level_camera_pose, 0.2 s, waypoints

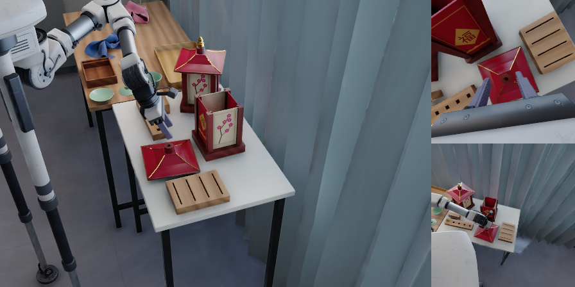R -144 947 1229, 40 91 4, 8 0 -100, 54. Camera 1090, 1 63 77, 100 -1 0
R464737557540591504508500400054

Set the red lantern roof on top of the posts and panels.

R464744557540591498495500400054
